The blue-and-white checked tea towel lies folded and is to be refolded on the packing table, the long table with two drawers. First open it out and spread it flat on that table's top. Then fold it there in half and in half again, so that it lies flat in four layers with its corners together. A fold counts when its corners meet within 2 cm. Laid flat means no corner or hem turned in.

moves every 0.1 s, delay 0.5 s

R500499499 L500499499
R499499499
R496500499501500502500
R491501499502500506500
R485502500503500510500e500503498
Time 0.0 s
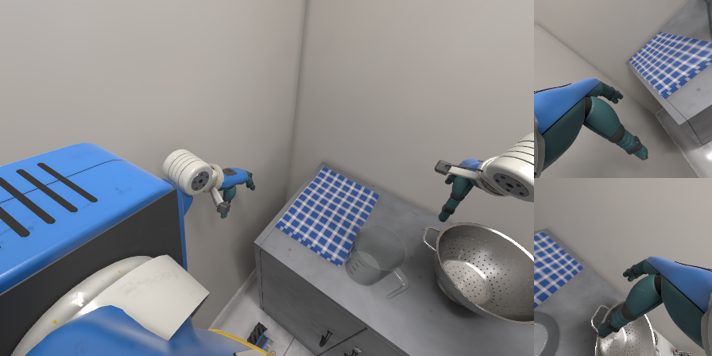C548 R600605329500600500558500582096t515488623i521606624m504606625e625561234 L480632348500600500442500418096t515512623i521394624m504394625e420623272 E535549

R479503501504501514500e501501497
R473503501504501519500e501502496
R467502501505502524500e501505494
R462498501505503528500e501507493
R457494500505505532500e501507493
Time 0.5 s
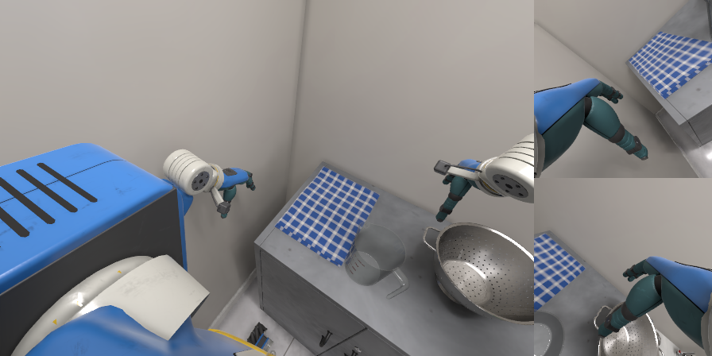C548 R599605329496600501558501582096t515488623i521606624m504606625e625562233 L480632348500600500442500418096t515512623i521394624m504394625e420623272 E535549

R454489499505506537500e501509491
R454482499504508541500e501509490
R456474499503510545500e501510488
R460466500501512549500e501510488
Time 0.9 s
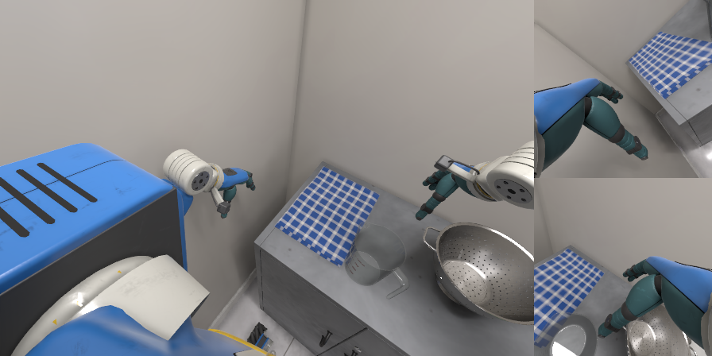C548 R587607330472596507557511581096t515488623i521606624m504606625e626563232 L480632348500600500442500418096t515512623i521394624m504394625e420623272 E535549

R468459500499514553500e500511488
R478452501497516556500e500512486
R491448503495517558500e500511486
R505448504493519562500e500511485
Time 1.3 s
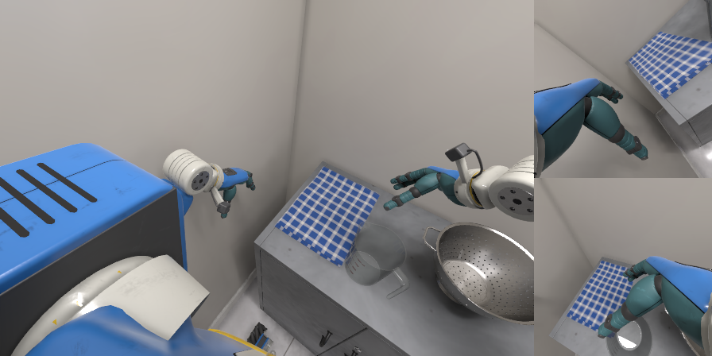C548 R568602331430570516553534578096t515488623i521606624m504606625e626566229 L480632348500600500442500418096t515512623i521394624m504394625e420623272 E535549

R520450506492520564500e499511486
R534454507491520565500e499511486
R546460507491520566500e498511488
R556468506491520566500e498510490
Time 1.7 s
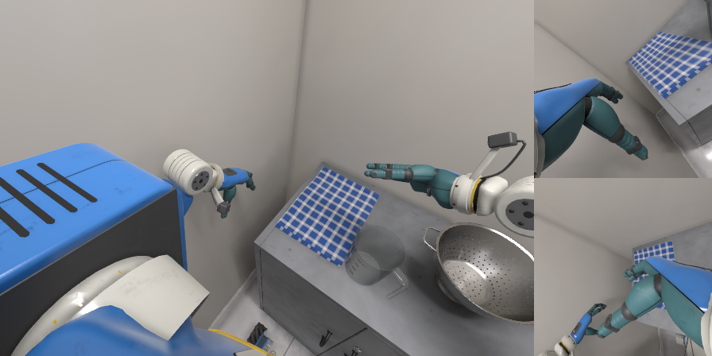C548 R553584332406507533529567569096t515488623i521606624m504606625e626570224 L480632348500600500442500418096t515512623i521394624m504394625e420623272 E535549

R564476504492520567500e498509492
R564485502494519567500e498506498
R562492500495519567500e498504503
R557498498496519567500e499501507
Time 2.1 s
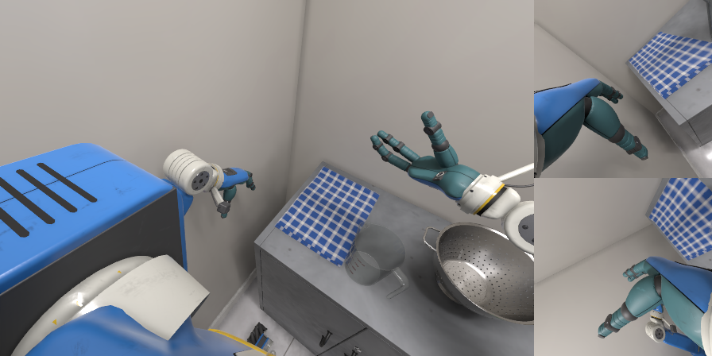C548 R562561336445441559478578558096t515488623i521606624m504606625e626574218 L480632348500600500442500418096t515512623i521394624m504394625e420623272 E535549

R549506495497518567500e499499511
R538512493499518566500e499497514
R526517491499517563500e499496515 L499498499
R515520490498516560500e499496515
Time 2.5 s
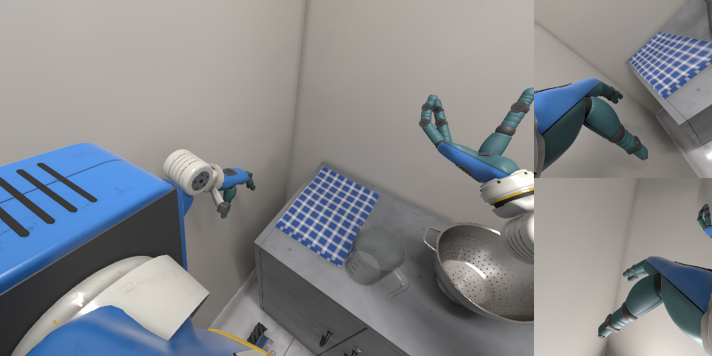C548 R590551339528435571435542563096t515488623i521606624m504606625e626577215 L480632348500600500442500418096t515512623i521394624m504394625e420623272 E535549

R505522488498516556500e498495516
R497522485497517551500e498494515
R490520483495517546500e499494513
R485518482494517542500e499495513
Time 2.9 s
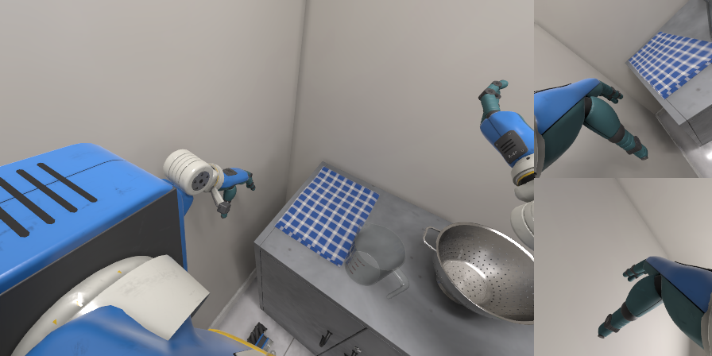C548 R612556337581495558442482579096t515488623i521606624m504606625e625576218 L480632348500600500442500418096t515512623i521394624m504394625e420623272 E535549

R483515481493517537500e499495512
R481512480493516532500e499495510
R482508480493514527500e499495508
R483505480493513523500e499497507
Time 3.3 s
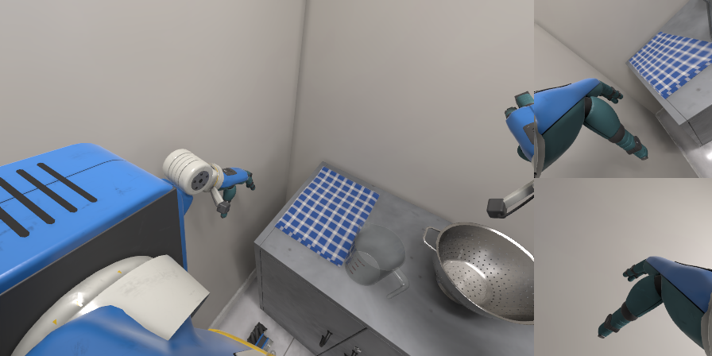C548 R616567332570560539489455589096t515488623i521606624m504606625e625574223 L480632348500600500442500418096t515512623i521394624m504394625e420623272 E535549

R484504482492511520500e499497507
R486502484493509516500e499497506
R489500486494508512500e500497504
R491499489495506509500e499498505
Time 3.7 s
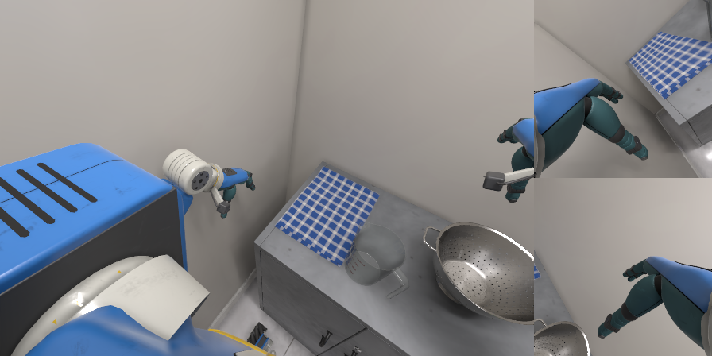C548 R608576324535592519531469590096t515488623i521606624m504606625e624572228 L480632348500600500442500418096t515512623i521394624m504394625e420623272 E535549

R493499492496504506500e499499504
R496499495498502503500
hold
hold
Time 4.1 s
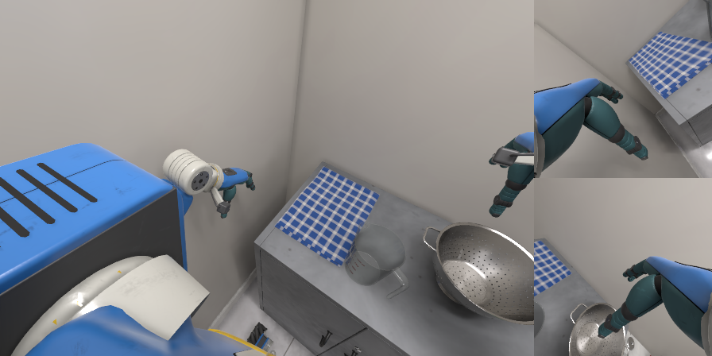C548 R600578317509599506551490585096t515488623i521606624m504606625e624571230 L480632348500600500442500418096t515512623i521394624m504394625e420623272 E535549

R500499498500500500500
hold
hold
hold
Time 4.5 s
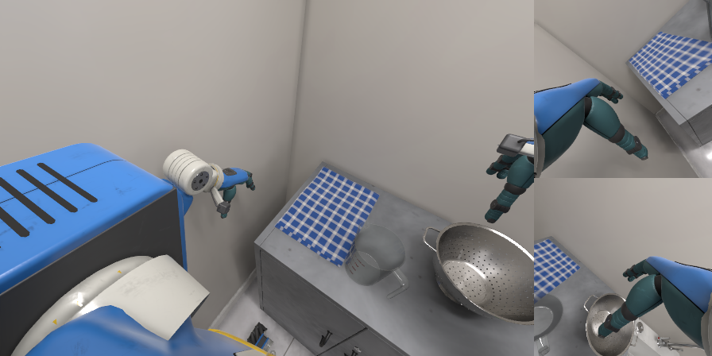C548 R597579313500600500557500582096t515488623i521606624m504606625e624571232 L480632348500600500442500418096t515512623i521394624m504394625e420623272 E535549

hold
R499497498
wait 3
L507497500500502500500t500489501i500511501m500512500
L515496501500503500500
L528494504500506500500t500487501i500513501m500512500
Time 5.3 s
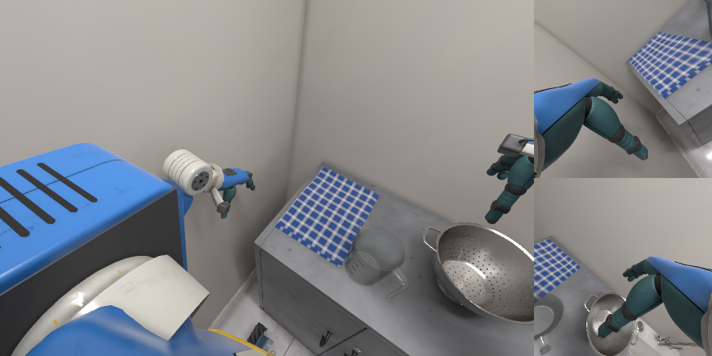C548 R597578313500600500558500582096t515488623i521606624m504606625e624571232 L480632348500600500442500418096t515512623i521394624m504394625e420623272 E535549

L539492505500509500500t500488500i500511500m500512500
L551489507500512500500t500488500i500511500m500512500
L559488508500513500500t500488500i500510500m500512500
L562487509500513501500t500489500i500511500m500511500
L562487508500513501500t500497500i500502500m500501500
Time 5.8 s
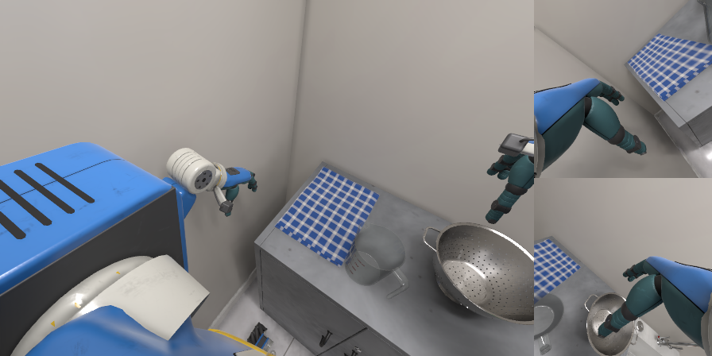C548 R597578313500600500558500582096t515488623i521606624m504606625e624571232 L483632348500600500440500420085t515504624i521404626m504403625e421623274 E535549

L561487508500514500500t501487498i500508499m500504499
L561487507499514499500t500497500i500503500m500503500e548491535
L555488506499513499500t499500500i500502500m500501500
L547490505500511500500t500491499i500508499m500505500
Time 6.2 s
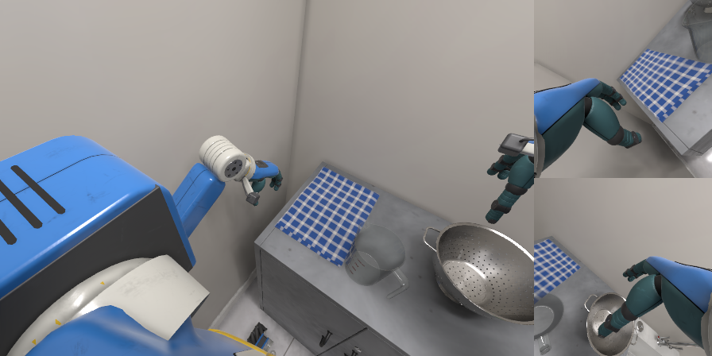C548 R597578313500600500558500582096t515488623i521606624m504606625e624571232 L502628351500600500429499430058t515490625i521417626m504417625e432624290 E535549

L533492504501508500500t500501500i500500499m500501500
L521494502500505499500i500499500
L509496500500502499500
L502498500
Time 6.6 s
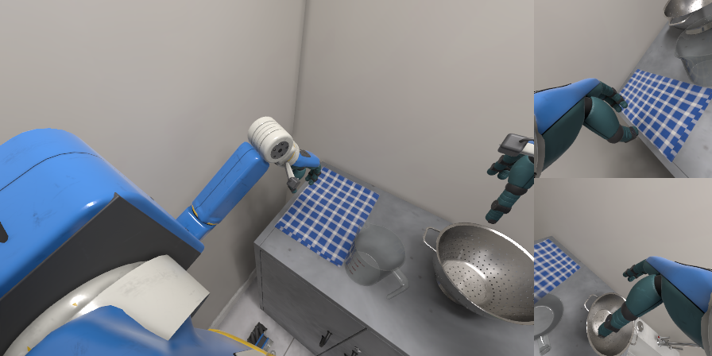C548 R597578313500600500558500582096t515488623i521606624m504606625e624570232 L527624355498600499417498444040t516479624i521425625m504423625e449621307 E535549

hold
hold
hold
R500499499
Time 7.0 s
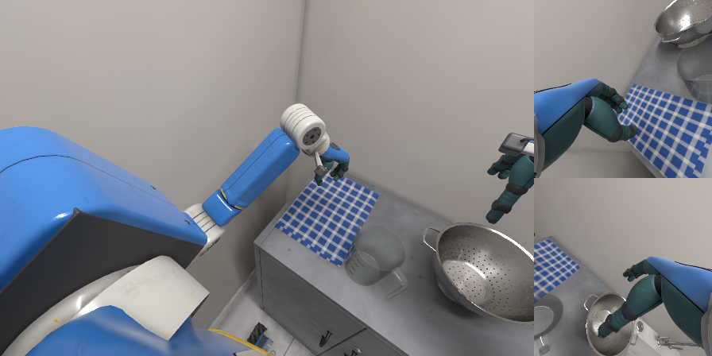C549 R597578313500600500558500582096t515488623i521606624m504606625e623570231 L542621357498600499411497455038t515479624i521426625m504425625e461617315 E535549

hold
L499497498
hold
hold
hold
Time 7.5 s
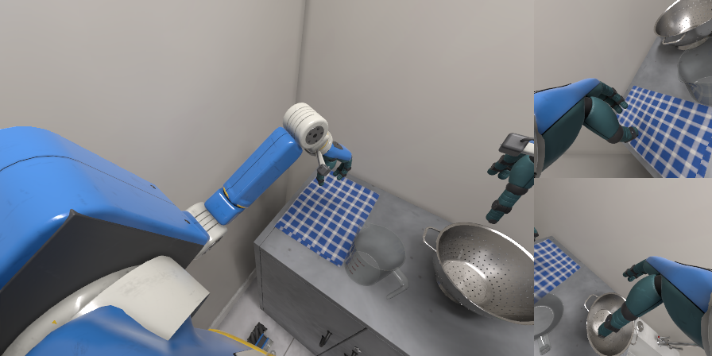C548 R597578313500600500558500582096t515488623i521606624m504606625e623570231 L543621357498600499411498455042t515481624i521425625m504424625e461617315 E535549

R499499499 L499499499
R499503499e500504500 L499503499e501505500
R499511499e500512500 L499511499e501513500
R499520499e500520500 L499520499e501520500
R499525499e500525499 L499526500e500523499
R500526499e500525499 L499526500e500523499
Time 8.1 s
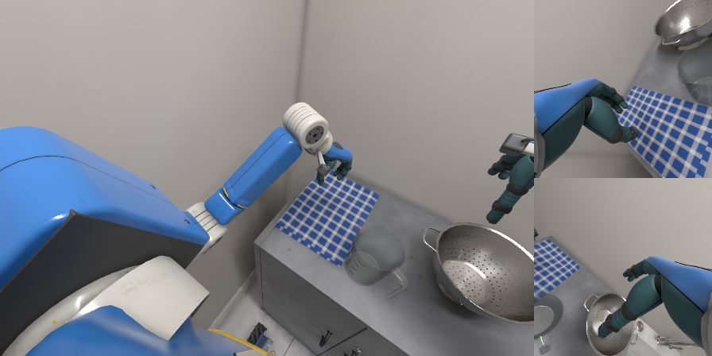C548 R597578313500600500558500582096t515488623i521606624m504606625e623570231 L543620357498600499411498455042t515481624i521425625m504424625e462617315 E535549

R499524499e500524500 L499524499e500523499
R499521499e500522501 L499521498e501522500
R499518499e500521502 L499518499e502521502
R499512499e500517503 L499512499e503518504
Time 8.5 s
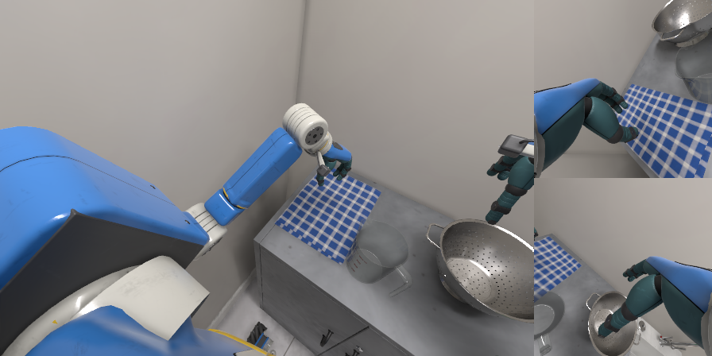C548 R597579313500600500558500582096t515488623i521606624m504606625e624569231 L543621357498600499411498455042t515481624i521425625m504424625e462616315 E535549

R499505499
hold
hold
hold
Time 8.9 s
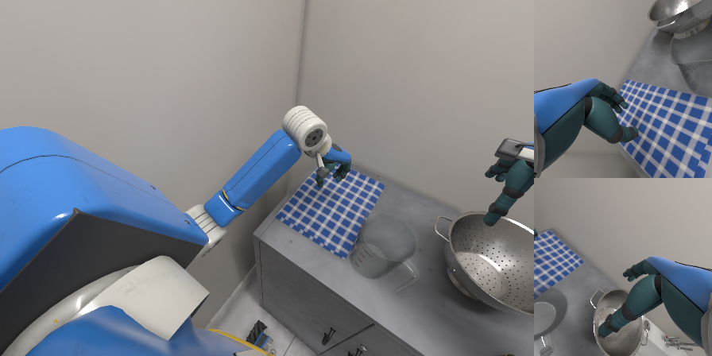C548 R597580313500600500558500582096t515488623i521606624m504606625e624570231 L543622357498600499411498455042t515481624i521425625m504424625e461616314 E535549

hold
hold
B499497505
B496490517
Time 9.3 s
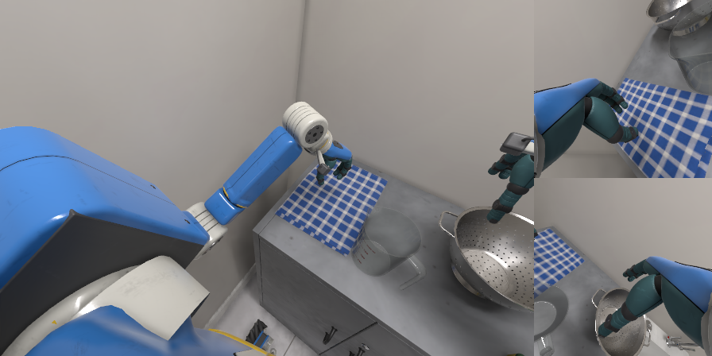C549 R597578313500600500558500582096t515488623i521606624m504606625e624570231 L543620357498600499411498455042t515481624i521425625m504424625e462617315 E535549

B492482532
B488473547
L502497495 B486466559
B485460568
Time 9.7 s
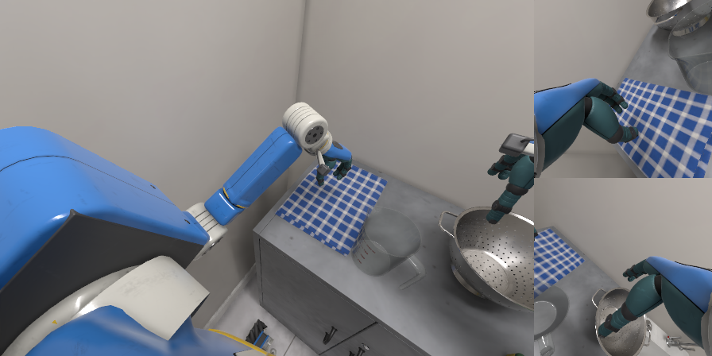C548 R597578313500600500558500582096t515488623i521606624m504606625e624570231 L543620357498600499411498455042t515481624i521425625m504424625e462617315 E535549

B484458573
B483458574
B484459571
B485462566
